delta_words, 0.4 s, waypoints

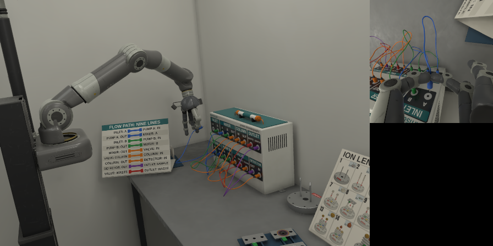R 10 470 1700, 14 95 -29, -29 32 90, 0, tips 0 -13 158, 30 94 176, 0 8 160, -30 94 176. Base. Camera 689, -3 25 97, 99 11 0

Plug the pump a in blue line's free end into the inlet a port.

R right 36 down 19 near 8 tipnear 1 ccw 9 tipright 1t500506496i500500500m500490493r500500500 B500500500
